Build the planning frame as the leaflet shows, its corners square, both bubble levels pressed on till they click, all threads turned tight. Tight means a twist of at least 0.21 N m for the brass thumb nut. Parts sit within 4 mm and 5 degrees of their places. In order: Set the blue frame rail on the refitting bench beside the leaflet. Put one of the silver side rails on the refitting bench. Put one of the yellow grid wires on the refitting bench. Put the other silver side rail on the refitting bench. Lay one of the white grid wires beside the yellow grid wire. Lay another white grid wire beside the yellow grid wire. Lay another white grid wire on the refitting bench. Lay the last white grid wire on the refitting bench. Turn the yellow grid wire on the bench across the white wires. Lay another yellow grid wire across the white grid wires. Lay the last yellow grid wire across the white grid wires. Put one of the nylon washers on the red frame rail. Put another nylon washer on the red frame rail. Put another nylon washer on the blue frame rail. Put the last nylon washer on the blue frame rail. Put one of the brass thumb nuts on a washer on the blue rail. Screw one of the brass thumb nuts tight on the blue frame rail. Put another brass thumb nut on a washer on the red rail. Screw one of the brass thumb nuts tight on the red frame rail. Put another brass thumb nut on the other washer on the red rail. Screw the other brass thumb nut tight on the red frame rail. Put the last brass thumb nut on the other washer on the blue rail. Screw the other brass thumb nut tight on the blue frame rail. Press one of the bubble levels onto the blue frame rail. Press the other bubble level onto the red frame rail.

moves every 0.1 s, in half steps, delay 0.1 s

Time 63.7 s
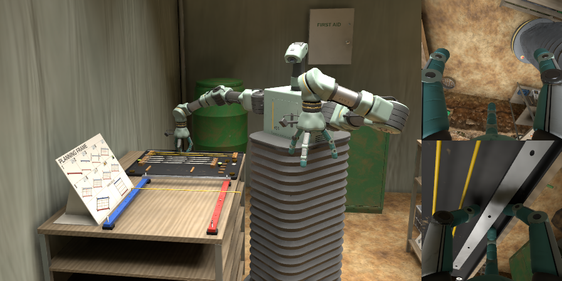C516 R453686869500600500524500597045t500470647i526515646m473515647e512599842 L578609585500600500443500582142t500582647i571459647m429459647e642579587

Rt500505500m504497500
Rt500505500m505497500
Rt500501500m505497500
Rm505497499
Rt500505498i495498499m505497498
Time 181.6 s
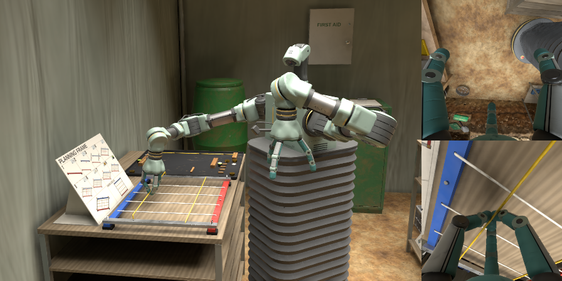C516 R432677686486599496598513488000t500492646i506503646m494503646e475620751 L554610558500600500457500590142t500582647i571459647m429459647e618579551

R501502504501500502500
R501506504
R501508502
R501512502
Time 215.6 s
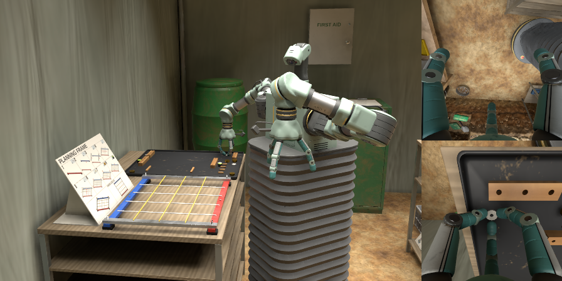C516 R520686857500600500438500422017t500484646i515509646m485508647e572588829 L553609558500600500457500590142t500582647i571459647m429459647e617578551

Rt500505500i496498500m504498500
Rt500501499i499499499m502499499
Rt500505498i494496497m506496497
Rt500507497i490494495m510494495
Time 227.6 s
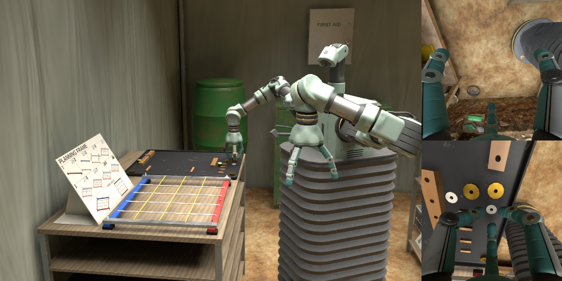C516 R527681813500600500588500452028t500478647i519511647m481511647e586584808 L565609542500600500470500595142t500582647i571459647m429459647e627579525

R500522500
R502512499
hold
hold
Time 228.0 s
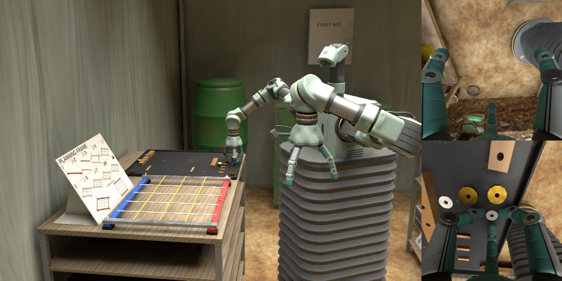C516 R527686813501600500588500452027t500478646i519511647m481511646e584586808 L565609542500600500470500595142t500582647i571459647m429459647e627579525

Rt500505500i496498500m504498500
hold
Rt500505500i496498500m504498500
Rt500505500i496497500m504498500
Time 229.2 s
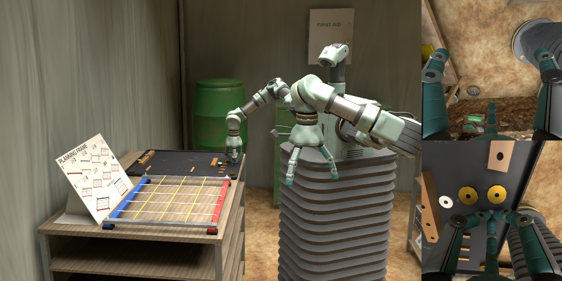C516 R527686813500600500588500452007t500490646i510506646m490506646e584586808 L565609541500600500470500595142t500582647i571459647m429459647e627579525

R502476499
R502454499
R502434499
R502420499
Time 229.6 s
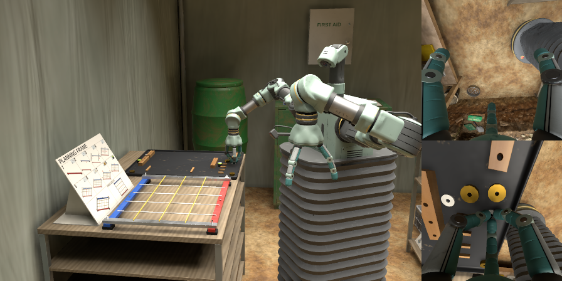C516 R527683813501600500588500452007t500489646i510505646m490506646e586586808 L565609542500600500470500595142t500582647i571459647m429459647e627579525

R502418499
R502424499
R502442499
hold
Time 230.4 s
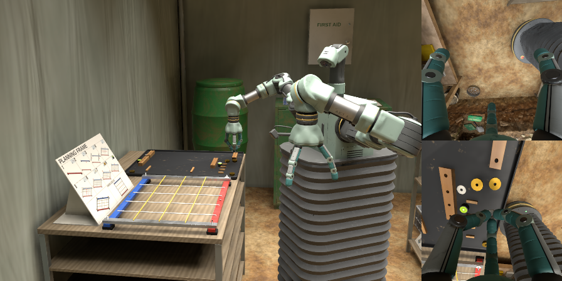C516 R527667813501600500588500452007t500489646i510505646m490506646e591580808 L565609542500600500470500595142t500582647i571459647m429459647e627579525

R500498473
R494498443
R489498403
R485498375e475516500
R482496352e466526500
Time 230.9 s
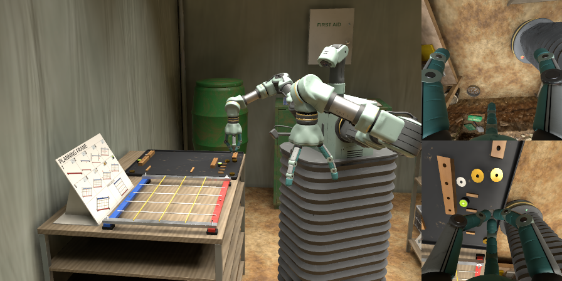C516 R526667804501600500588500452007t500489646i510505646m490506646e590580808 L565609542500600500470500595142t500582647i571459647m429459647e627579525

R480496340
R480496334
R479498332
R479498332
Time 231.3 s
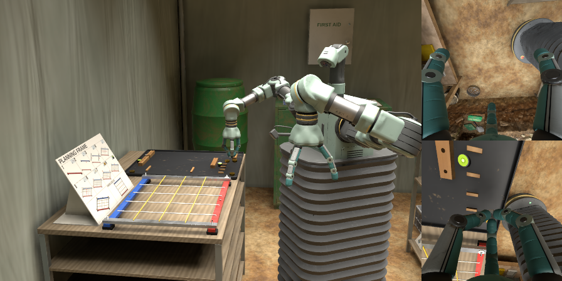C516 R523667782501600501588500452007t500489646i510505646m490506646e584584807 L565609542500600500470500595142t500582647i571459647m429459647e627579525

R480498334
R480498334
R479498332
R479498332e364590424
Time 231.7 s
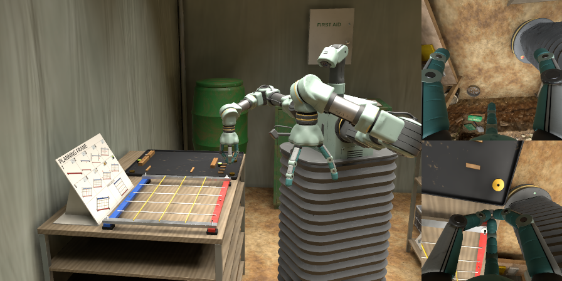C516 R519667755501600501588500452007t500489646i510505646m490506646e567596804 L565609541500600500470500595142t500582647i571459647m429459647e627579525

R479496332
R479496332498500501500
R479496332
R480498334
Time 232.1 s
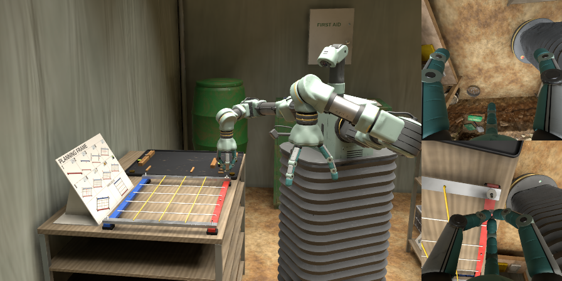C516 R515667728500600500588500452007t500489646i510505646m490506646e546610791 L565609541500600500470500595142t500582647i571459647m429459647e627579525

R480498334
R480498334
R479496332
R479496332
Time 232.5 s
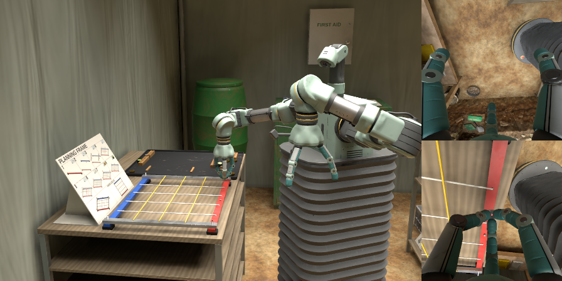C516 R510667697501600500588499452007t500489646i510505646m490506646e523619762 L565610541500600500470500595142t500582647i571459647m429459647e627579525

R480498334
R480498334e445490337
R481498336e458484337
R478496335499500503500e470480335
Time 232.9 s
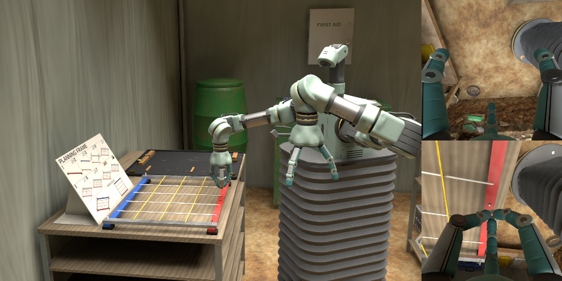C516 R507667673501600500588499452007t500489646i510505646m490506646e514619742 L565610541500600500470500595142t500582647i571459647m429459647e627579525

R479496337e482478333
R479496337e495478334
R479498337
R481498342
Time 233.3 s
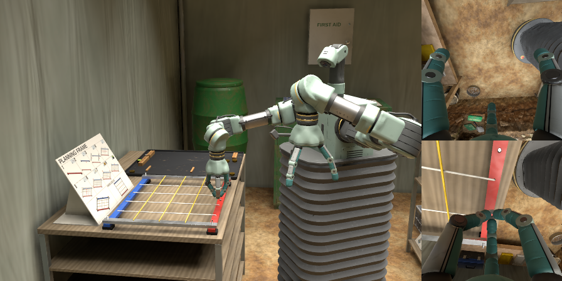C516 R503667646500600500588500452007t500489646i510505646m490506646e510615716 L565610541500600500470500595142t500582647i571459647m429459647e627579525

R481496351
R484498373
R488498399
R492498437
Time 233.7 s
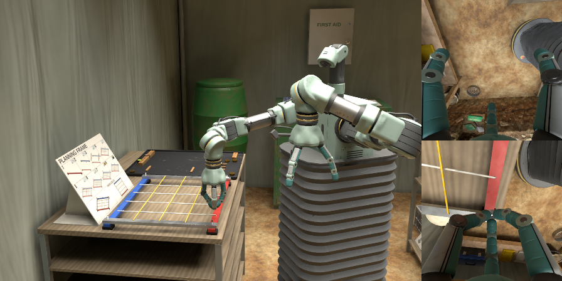C516 R499667621500600500588500452007t500489646i510505646m490506646e514612690 L565610541500600500470500595142t500582647i571459647m429459647e627579525

hold
hold
hold
hold
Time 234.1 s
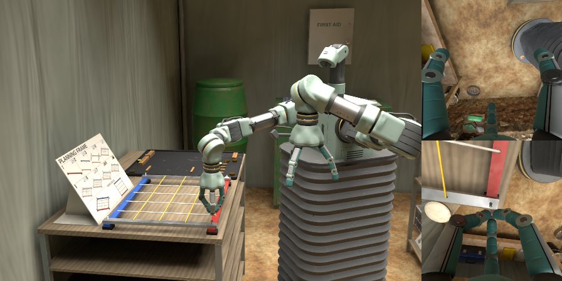C516 R498667613500600500588500452007t500489646i510505646m490506646e517611682 L565610541500600500470500595142t500582647i571459647m429459647e627579525

hold
hold
hold
hold
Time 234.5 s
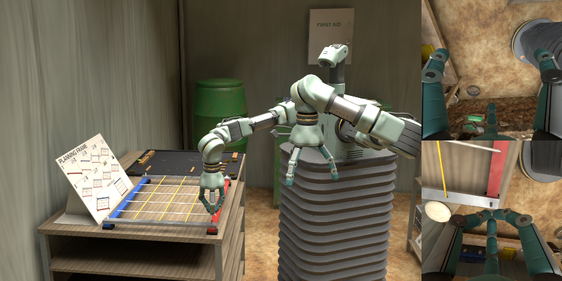C516 R498667613500600500588500452007t500489646i510505646m490506646e517611682 L565610541500600500470500595142t500582647i571459647m429459647e627579525

R502496506
hold
hold
hold
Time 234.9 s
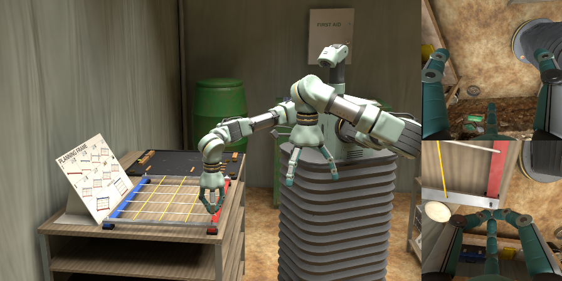C516 R498667613500600500588500452007t500489646i510505646m490506646e517611682 L565610541500600500470500595142t500582647i571459647m429459647e627579525

R501504504
R501514504
R501524504
R501530504e504510494
R501530502
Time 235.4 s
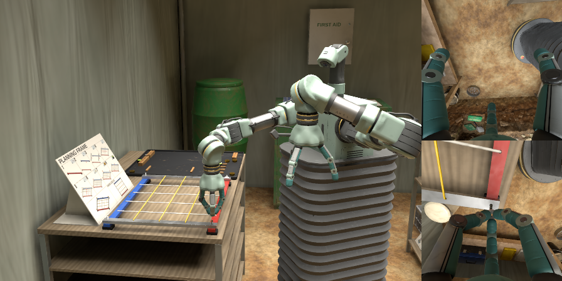C516 R498670614500600500588500452007t500489646i510505646m490506646e517612682 L565610541500600500470500595142t500582647i571459647m429459647e627579525

R501528502
R501526502
R501524504
R501520504
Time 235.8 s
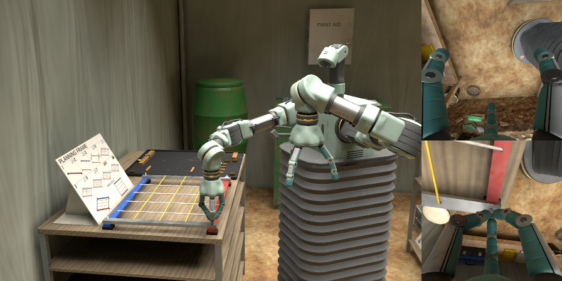C516 R498675613500600500588500452007t500489646i510506646m490506646e517614682 L565610541500600500470500595142t500582647i571459647m429459647e627579525

R501516504
Rt500505497i492496495m507496496
Rt500498500i500500499m500500499
R503498501t500493500i505503500m495503500
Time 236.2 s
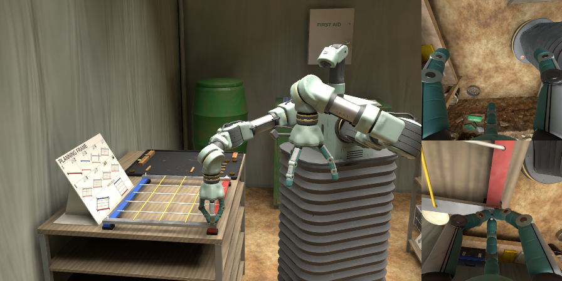C516 R498678614500600500588500452007t500489646i510506646m490506646e518616682 L565610541500600500470500595142t500582647i571459647m429459647e627579525

Rt500492501i505504501m494503501
Rt500495501i505503501m495503501
hold
R501486504
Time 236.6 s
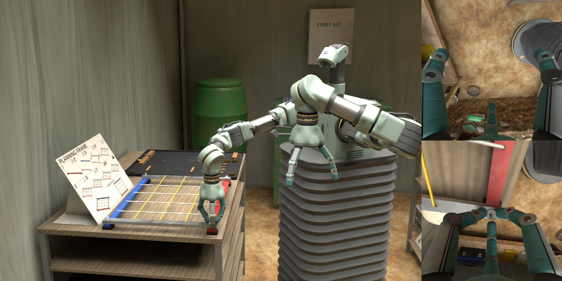C516 R498678613500600500588500452019t500482647i515509647m485509646e518616682 L565610541500600500470500595142t500582647i571459647m429459647e627579525

R501474504
R501464504
R503462503
R503472503
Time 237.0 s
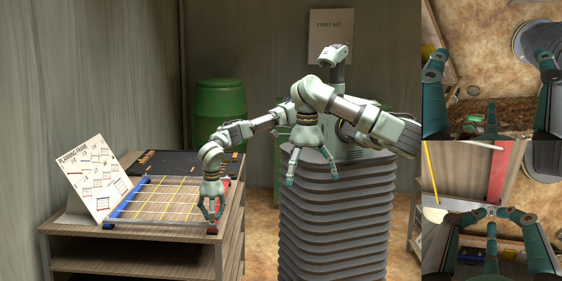C516 R498674613500600500588500452020t500482647i516509647m484509646e517613682 L565610541500600500470500595142t500582647i571459647m429459647e627579525

hold
hold
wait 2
R502490512500498500500
R502482525503494501500t500496500i503502500m497502500
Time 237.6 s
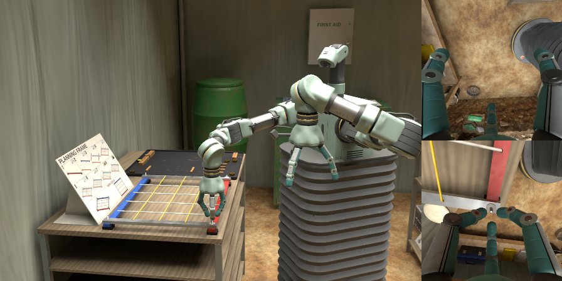C516 R498672613500600500588500452020t500482647i516509647m484509646e517612682 L565610541500600500470500595142t500582647i571459647m429459647e627579525

R504478551503488501500t500488500i510506500m490506500
R505480580504480501500
R507486613506472500500
R508490640508464499500
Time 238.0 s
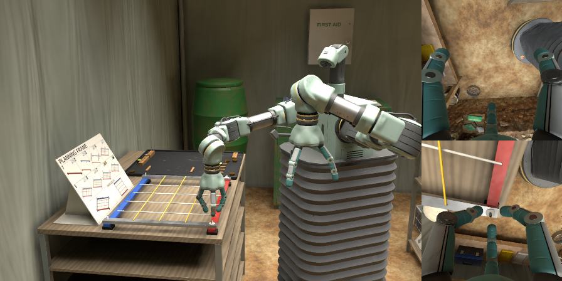C516 R498669619499600501590501457038t500472647i523513647m477513646e514611688 L565610541500600500470500595142t500582647i571459647m429459647e627579525

R509496659511460501500
R510498667511458501500
R512500668510456499500e489488640
R512498666512456498500
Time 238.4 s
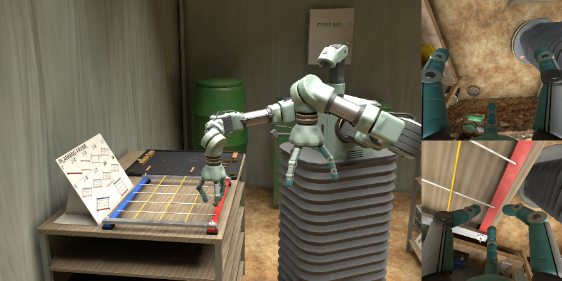C516 R499669643498600506597504477044t500470647i526515647m474515646e509608710 L565610541500600500470500595142t500582647i571459647m429459647e627579525

R510500667511456496500
R510500667511458496500
R511500669511458496500
R511500669511458496500
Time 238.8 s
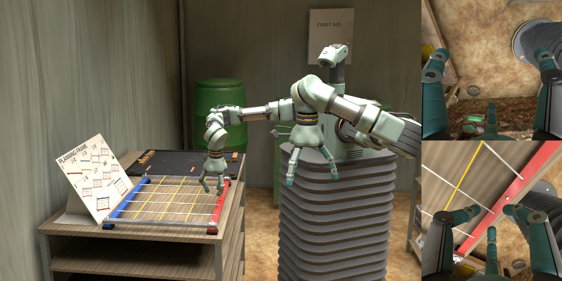C516 R501669670497599511600503501044t500470647i526515647m474515646e510605734 L565610541500600500470500595142t500582647i571459647m429459647e627579525

R511500669513458496500
R510500667513458496500
R509500665513458494500
R510500667513458494500
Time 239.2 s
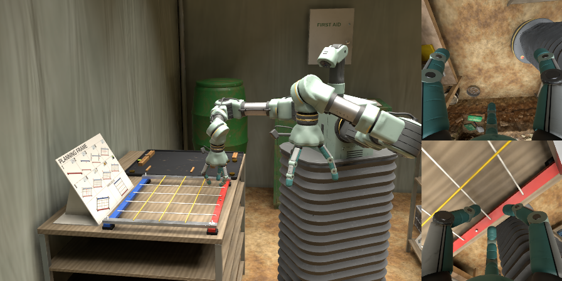C516 R502669697495599516597500525044t500470647i526515647m474515646e516600756 L565610541500600500470500595142t500582647i571459647m429459647e627579525

R510500667513458494500
R510500667513458494500
R512500666512458492500
R510500667512458492500
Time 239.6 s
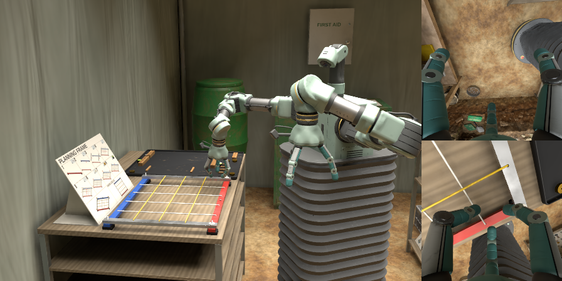C516 R504670727494597522587494549044t500470647i526515647m474515646e533596781 L565610541500600500470500595142t500582647i571459647m429459647e627579525

R512500666514458491500
R512500666514458491500
R511500665514458491500
R509500665513458489500
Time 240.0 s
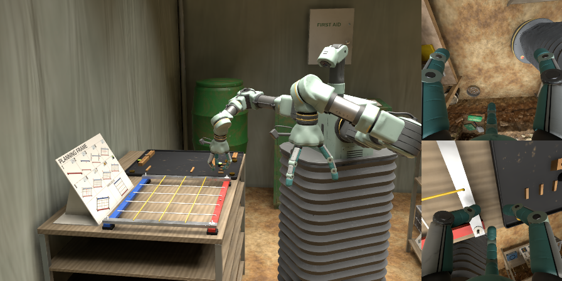C516 R505670751493596527575487565044t500470647i526515647m474515646e546596793 L565609541500600500470500595142t500582647i571459647m429459647e627579525

R510500667515458489500
R510500667515458489500
R510500667515458489500
R511500665515458487500
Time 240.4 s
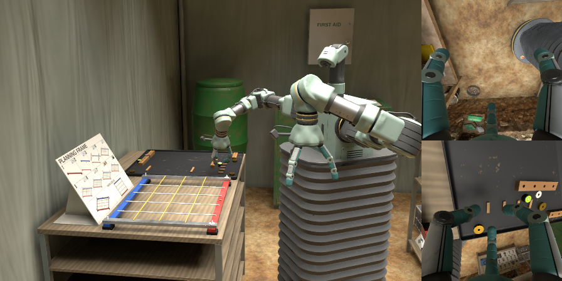C516 R507670778492594532557478579044t500470647i526515647m474515646e564598803 L565609542500600500470500595142t500582647i571459647m429459647e627579525

R511498665515458487500
R511500663515460487500e564514515
R511504650513464487500
R509512632511468490500
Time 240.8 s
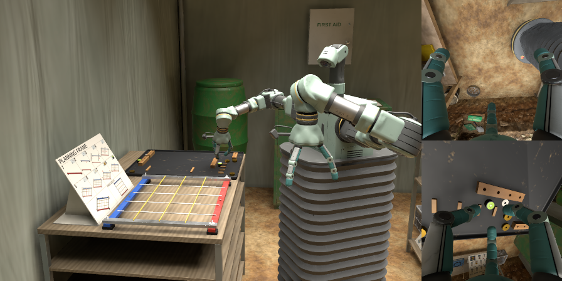C516 R508671805491592537535468588044t500470647i526515647m474515646e578599807 L565609542500600500470500595142t500582647i571459647m429459647e627579525

R507518601510474491500
R506520572508482493500
R505514541505490496500
hold
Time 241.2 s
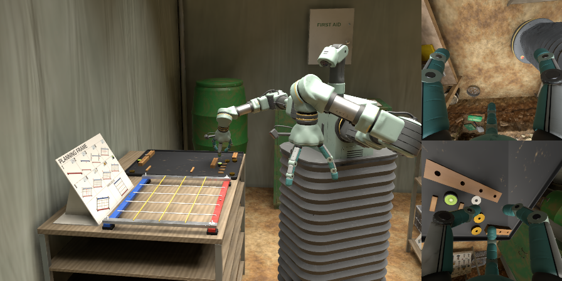C516 R510673824491591540519462590044t500470647i526515647m474515646e583601808 L565609542500600500470500595142t500582647i571459647m429459647e627579525

hold
hold
hold
hold
hold
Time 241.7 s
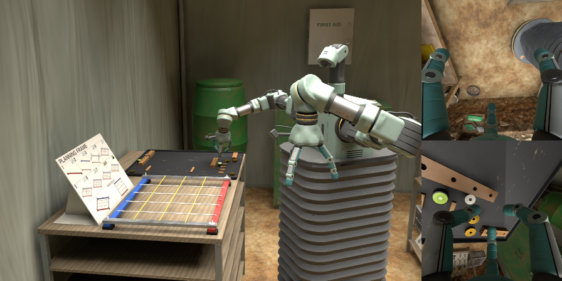C516 R510674826490591541518461590044t500470647i526515647m474515646e583601808 L565609542500600500470500595142t500582647i571459647m429459647e627579525

R501498497
hold
hold
R501496497
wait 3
R502506499
R501514497
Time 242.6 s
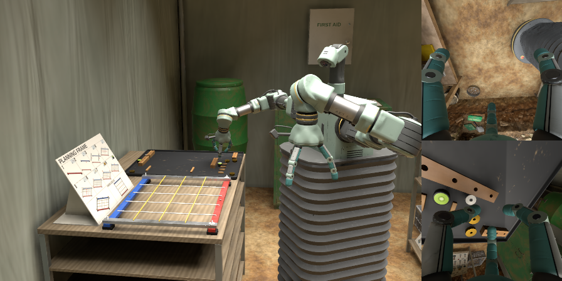C516 R510674825490591541518461590044t500470647i526515647m474515646e583601808 L565609542500600500470500595142t500582647i571459647m429459647e627579525

R501524497
R499528498
R499530498
R500528500
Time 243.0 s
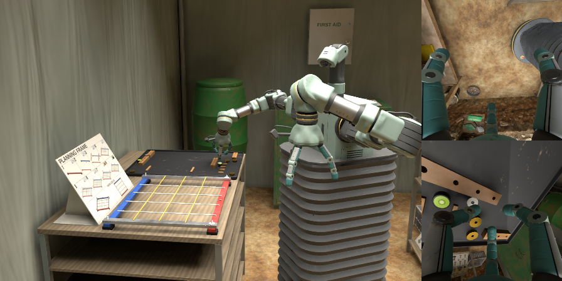C516 R509678825490591541517461590044t500470647i526515647m474515646e581601808 L565609542500600500470500595142t500582647i571459647m429459647e627579525

R502522499
R502516499
R504508501
R507502502
